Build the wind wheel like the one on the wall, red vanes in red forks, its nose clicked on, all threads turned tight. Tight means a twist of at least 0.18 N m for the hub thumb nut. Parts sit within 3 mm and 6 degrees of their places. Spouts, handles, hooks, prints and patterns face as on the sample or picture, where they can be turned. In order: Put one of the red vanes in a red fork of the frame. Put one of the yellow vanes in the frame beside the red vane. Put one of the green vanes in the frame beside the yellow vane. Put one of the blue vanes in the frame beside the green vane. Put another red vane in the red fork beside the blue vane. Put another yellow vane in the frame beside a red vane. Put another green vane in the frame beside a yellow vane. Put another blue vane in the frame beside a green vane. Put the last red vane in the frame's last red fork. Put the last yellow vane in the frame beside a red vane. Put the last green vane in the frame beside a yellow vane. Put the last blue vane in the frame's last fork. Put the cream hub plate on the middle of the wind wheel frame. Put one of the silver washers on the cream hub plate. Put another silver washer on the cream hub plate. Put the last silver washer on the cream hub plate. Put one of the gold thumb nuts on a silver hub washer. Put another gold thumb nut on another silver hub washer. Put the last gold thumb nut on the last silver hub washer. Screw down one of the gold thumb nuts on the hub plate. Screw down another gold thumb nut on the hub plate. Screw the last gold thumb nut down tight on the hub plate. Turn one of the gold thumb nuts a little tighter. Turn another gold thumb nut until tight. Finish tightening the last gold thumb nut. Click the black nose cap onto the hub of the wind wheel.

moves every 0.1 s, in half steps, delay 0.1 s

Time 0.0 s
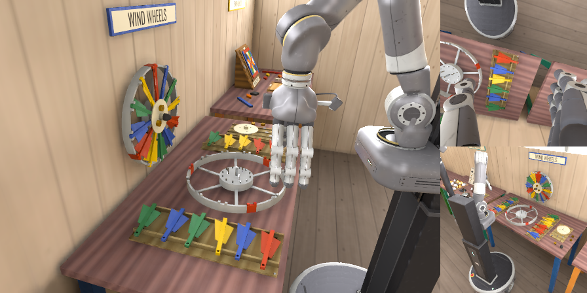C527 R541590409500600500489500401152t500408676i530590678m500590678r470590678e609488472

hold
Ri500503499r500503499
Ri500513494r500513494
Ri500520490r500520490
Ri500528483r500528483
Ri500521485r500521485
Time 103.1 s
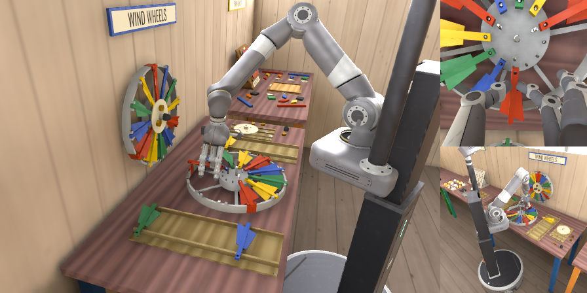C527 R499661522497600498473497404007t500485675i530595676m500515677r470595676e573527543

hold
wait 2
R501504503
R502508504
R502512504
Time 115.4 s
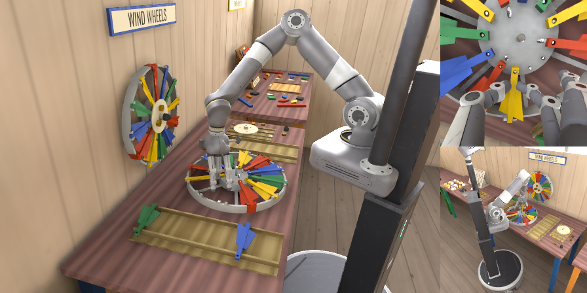C527 R499666511498600496526496403009t500483675i530597676m500515678r470594676e568532545

Rm500503500
Rt500498500i500502499r500502499
Ri500503498m500502500r500504498
hold
Ri500502499
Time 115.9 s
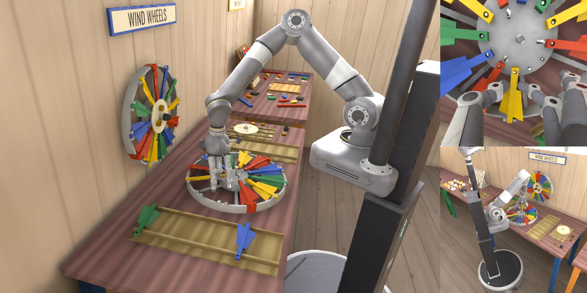C527 R499667511498600496526496403016t500479675i530599675m500518678r470596675e568532545

Rr500501500
R500498500
R500488500
R498472499500502500500i500507496r500507496
R492456491500510500500t500499500i500513492m500501500r500514492
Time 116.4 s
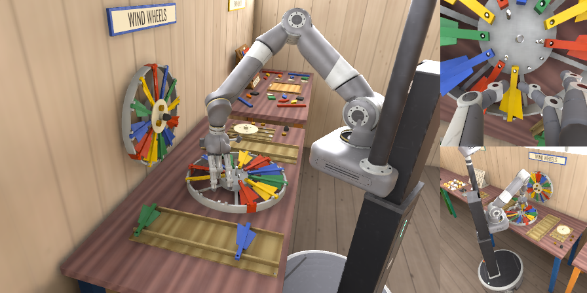C527 R499665511498600496526496403016t500479675i530601674m500519678r470598674e569532545

R482446478500518500500i500515490r500516491
R467444461501532498500i500514490r500513491
R454452444501546498500i500511491m500501500r500512491
R443470430499554497500t500499500i500508493r500510492
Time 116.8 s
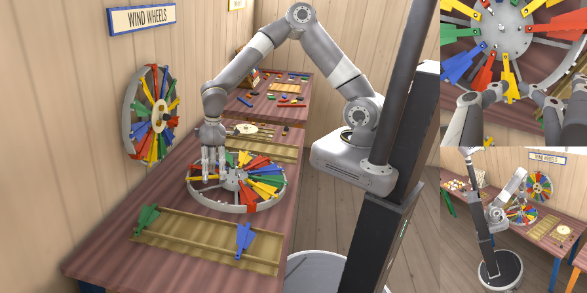C527 R494653504497600496506497400018t500478675i530618663m500520678r470615664e570527540

R439488426499560497500r500506495
R437496425501564498500i500503498r500504497e447526444
R436498422500566500500
R435500424500564500500
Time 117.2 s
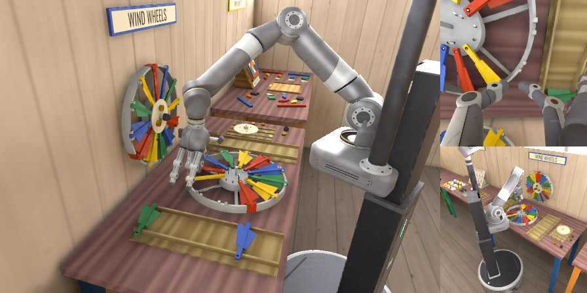C527 R480650488498600498459497409019t500478675i530625657m500520678r470624657e560530527

R434500423500564500500
R435502421499564502500
R436500422499564502500
R435500424499566502500
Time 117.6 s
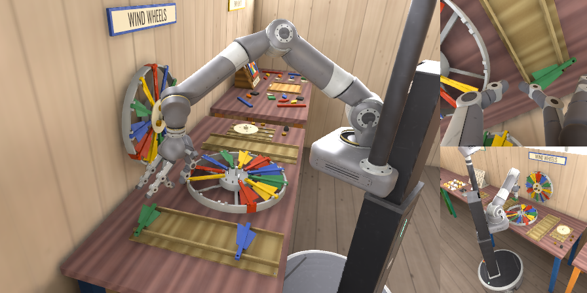C527 R465650470498600499420497440019t500478675i530625657m500520678r470625657e548538512

R434502423499566502500
R435506424501562503500
R440512428501560503500
R446528437499554502500
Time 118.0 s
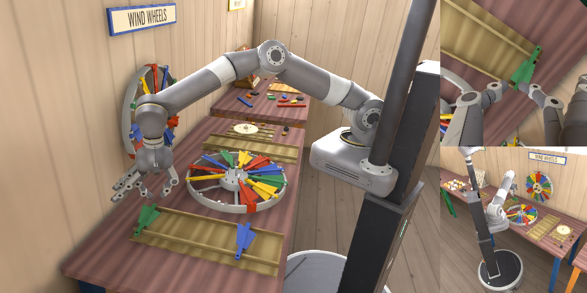C527 R450651453497600500401498486019t500478675i530625657m500520678r470625657e540551494

R452544447499544502500
R465550464501532503500
R478548478501520503500
R489536491
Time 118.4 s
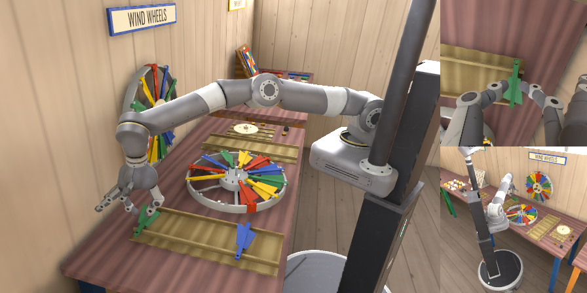C527 R442660442498600501401497517019t500478675i530625657m500520678r470625657e534572478

R496526500499502502500
R499514502
hold
hold
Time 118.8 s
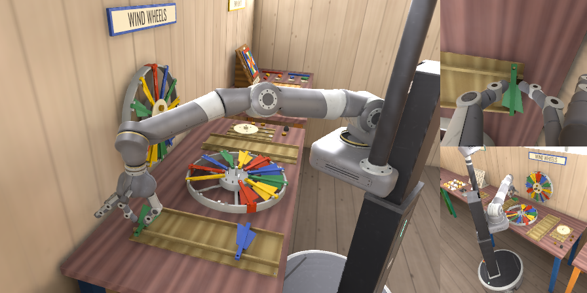C527 R441665442497600501402497519019t500478675i530625657m500520678r470625657e533578476

hold
hold
R499504502
R497508501
R498514499
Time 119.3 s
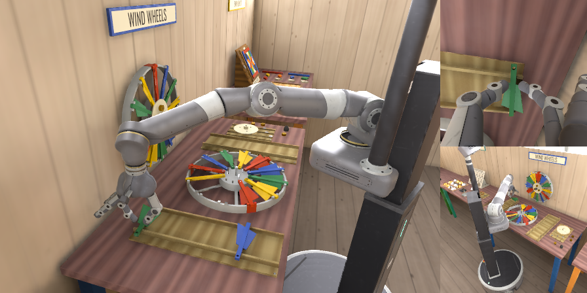C527 R440666442497600501402497519019t500478675i530625657m500520678r470625657e533578476

R500516500
R500514500
R499512502
R502506508
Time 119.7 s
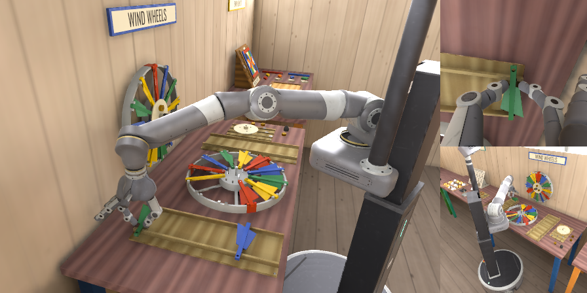C527 R440669442497600501402497519019t500478675i530625657m500520678r470625657e533581476

R504500516
R502496520
R503500515
hold
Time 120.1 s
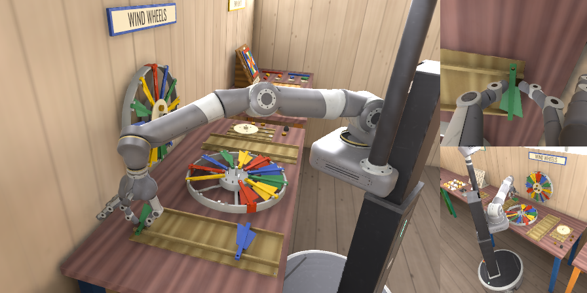C527 R441670445497600501402497519019t500478675i530625657m500520678r470625657e533578478

R499500497
R499504497501500505500
R501508498504500514500
R503506499503500515500e506454522
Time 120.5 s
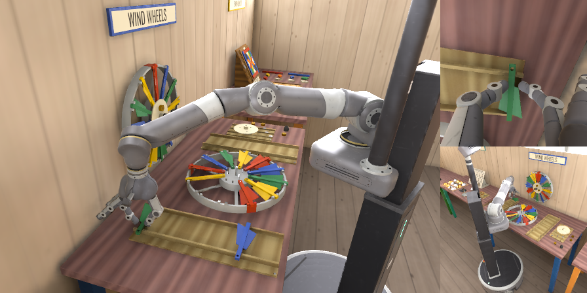C527 R440670445495600501402495519019t500478675i530625657m500520678r470625657e533576479

R504504500500500512500
R503504499
R500500500501500503500
hold
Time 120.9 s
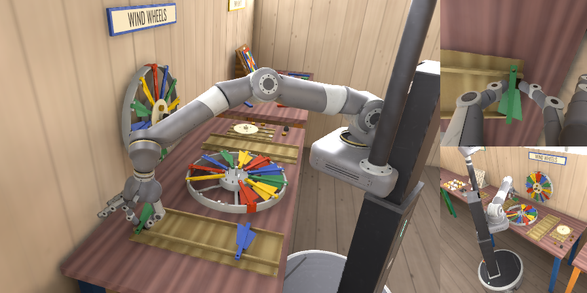C527 R441672445487599503403486519019t500478675i530624657m500520678r470625657e534569482

hold
Rt500503500m500496500
hold
Rt500504500m500496500
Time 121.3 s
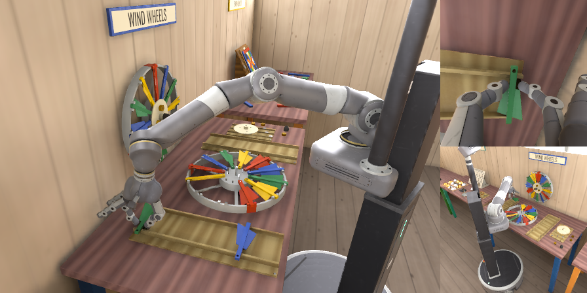C527 R441671445486599503403486519016t500479675i530625657m500518678r470625657e534569482

Rt500504500m500495500
hold
Rt500499500m500499499
Rt500507497i500498502m500487494r500498502
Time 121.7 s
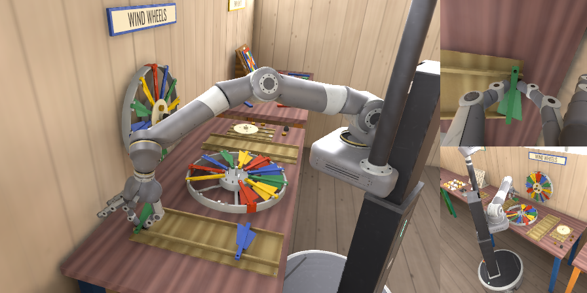C527 R441671445486599503403486519011t500481676i530625657m500516678r470625657e534569482

Rt500515493i500495505m500475488r500494505
Rt500522490i500492507m500469483r500492507
Ri500492507m500470484r500492506
Ri500492506r500492506
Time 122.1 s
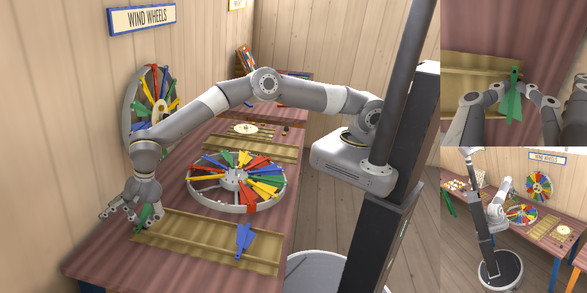C527 R441671445486599503403486519007t500482675i530619662m500513677r470619662e534569482

Ri500492506r500492506
R500496500i500493505r500492505
R502486501i500494504r500492505
R503472502500498500500i500497502r500493504
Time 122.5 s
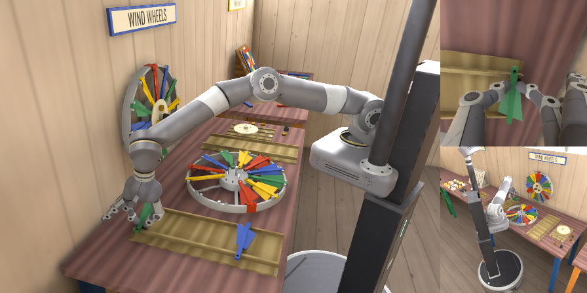C527 R441671445486599503403486519007t500483675i530610669m500513677r470608669e534569482

R511456509501488498500i500498501r500492504
R521444519502476497500i500498501
R535436532503460495500r500494503
R548436541504446493500i500497502r500494503
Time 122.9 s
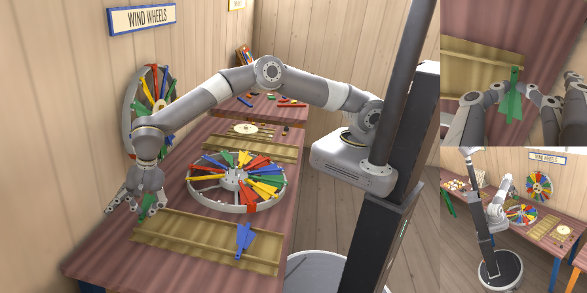C527 R444661448487599502401487505007t500483675i530606671m500513677r470600674e536560485

R555446550504438493500i500496502
R558462552502434492500
R558482552502432492500
R560494553502432492500i500498501
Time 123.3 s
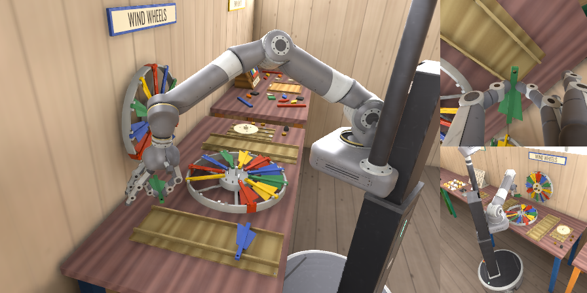C527 R456650458491600499410491458007t500483675i530602674m500513677r470595676e543544498

R561500554501430494500i500497501
R560500555500430493500e526476570
R560500555499430495500i500497501e526482570
R559500554499430495500i500496501
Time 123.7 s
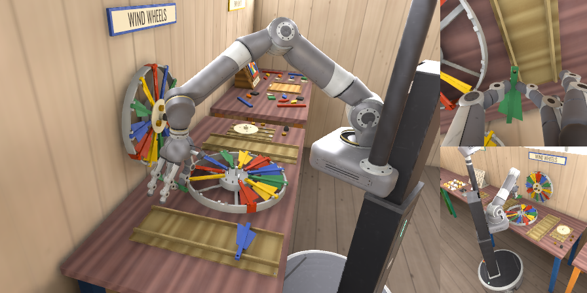C527 R470650470496600496444494417007t500483675i530598675m500513677r470595676e549537513

R561500554499430495500
R561500554498430496500
R560500555495430497500
R559500554495432497500
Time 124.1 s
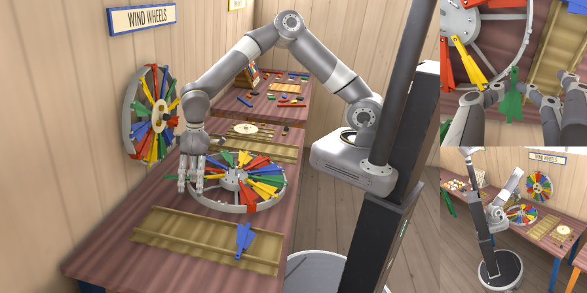C527 R484650482500600493496493400007t500483675i530595676m500513677r470595676e557532526

R559500554495432497500
R560504553494432499500
R556514551494434499500e532508560
R549526547494440499500e524516555
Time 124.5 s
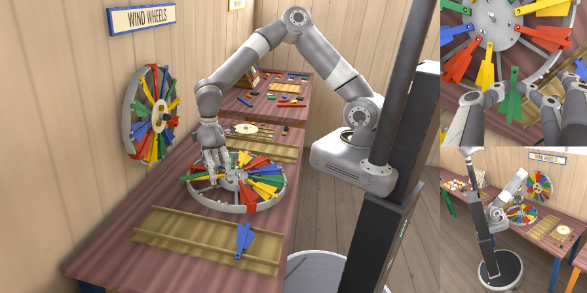C527 R497651494505599491547489412007t500483675i530595676m500513677r470595676e566530539

R534538533494458499500
R521540519496474500500
R511534509
R503524502500498500500
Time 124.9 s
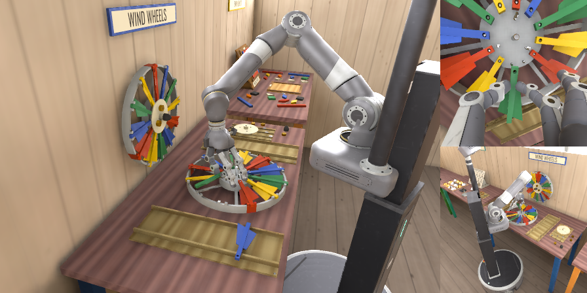C527 R504659500508599489570486430007t500483675i530595676m500513677r470595676e569534549

R501512498
hold
hold
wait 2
R499504502
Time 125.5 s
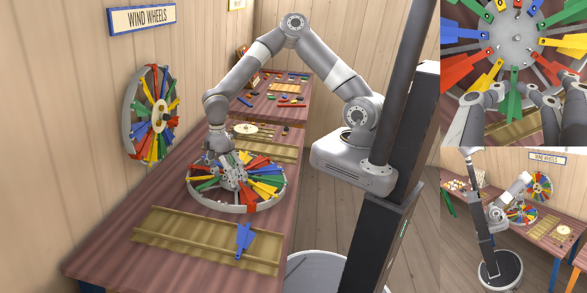C527 R504661500508599489570486430007t500483675i530595676m500513677r470595676e568536549

R500508504
R500512504m500471485
R501514503
R500514500500498500500
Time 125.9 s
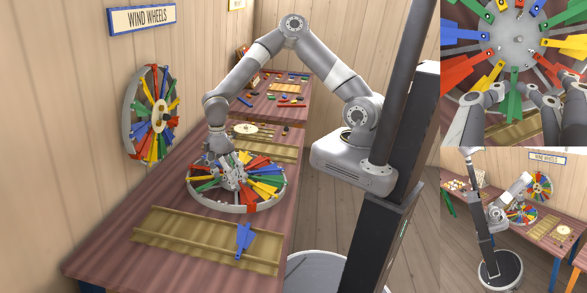C527 R504663501509599489570486430007t500483675i530595676m500513677r470595676e568537549

R500514500
R499512502
R502508501
hold
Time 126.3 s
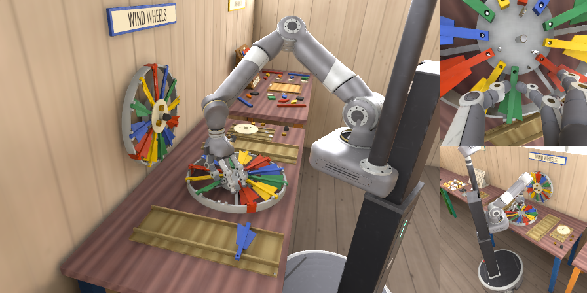C527 R504666501509599489571486431007t500483675i530595676m500513677r470595676e566538550

hold
hold
Rt500511496m500485494
Rt500501500m500499500
R502498501t500498500m500501500
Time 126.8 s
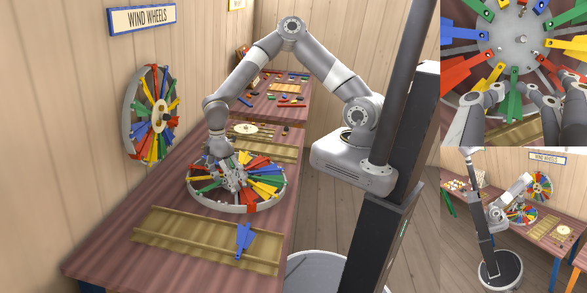C527 R504666501509599489571486431008t500482675i530595676m500514677r470595676e566539550

Rt500497500m500502500
R502498501m500501499
Ri500502499m500502499r500502499
hold
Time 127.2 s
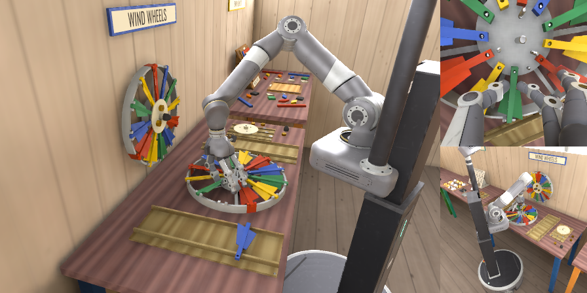C527 R505666501509599489571486430013t500480675i530595676m500516677r470595676e566538550

hold
R500486500
R502470497
R504454484502498501500i500512494m500501501r500513493
R505444468502494501500t500499500i500519489m500502501r500517490
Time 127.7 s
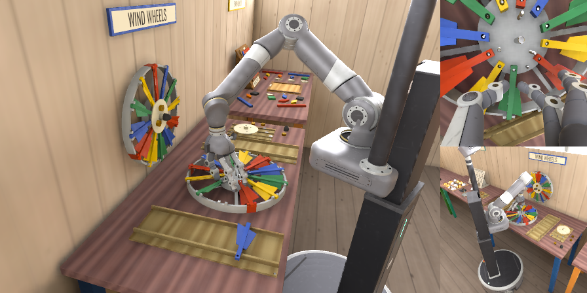C527 R505663501509599489570486430015t500479675i530596675m500518677r470597676e568536549

R509448443502490501500t500498501i500517490r500519488
R514458423501488503500i500513491r500516489
R516474408501486503500i500510493r500511491
R518490400502484504500i500508494r500507494
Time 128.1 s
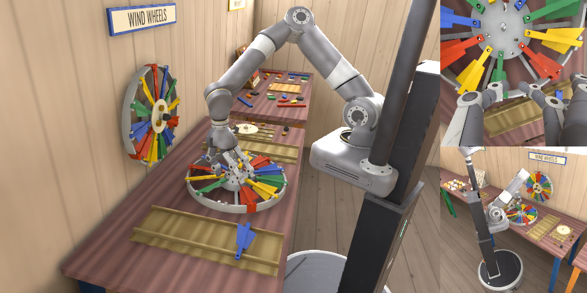C527 R507652489507599491575488435018t500478676i530615664m500519678r470617663e570529543

R517498397502482504500i500506495e468500452
R517500397502482504500m500501501e465506452
R519500398501482503500r500501499
R520500396502482501500m500501500
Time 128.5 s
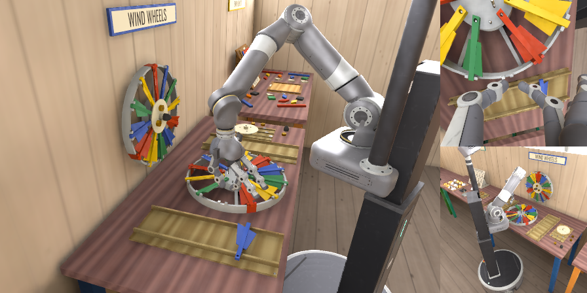C527 R510650466506600494583492445019t500478676i530624658m500520678r470624657e563529532

R518500395502484501500
R517500397502484504500
R519504398502482504500
R520510401501482503500
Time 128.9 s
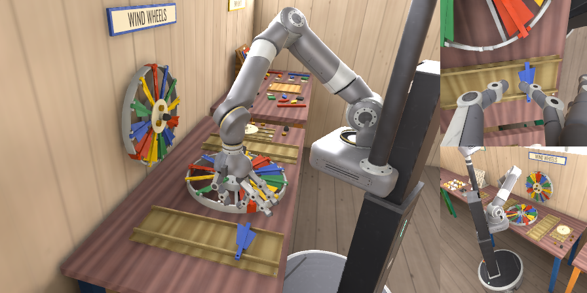C527 R514650443505600497590494457020t500478676i530624657m500520678r470624657e556530517

R515526409501486503500
R513542425501488503500
R510550446501490503500
R507548467
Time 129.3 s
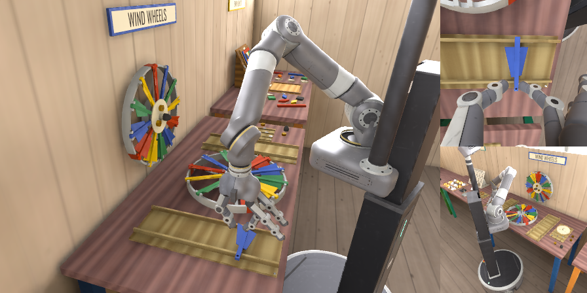C527 R518656423504600499595496468020t500478676i530624657m500521678r470624657e549536501

R503536486
R501524498498498499500
R501512503
R499502502499500502500
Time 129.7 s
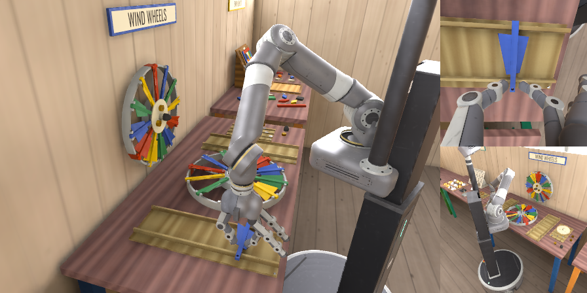C527 R519665418504600499595496470020t500478676i530624657m500521678r470624657e545541496

hold
hold
R500500500
hold
hold
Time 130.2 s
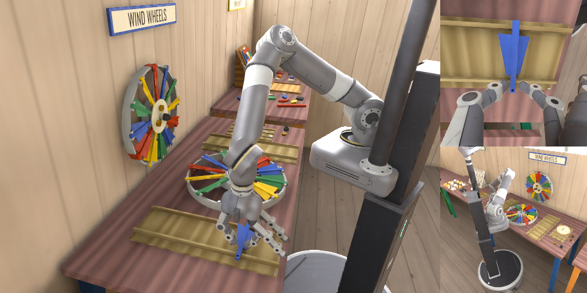C527 R519665418503600499595497470020t500478676i530624657m500521678r470624657e545541496

R500504500
R500510500
R500514500
R501516498
R501514498e492514502
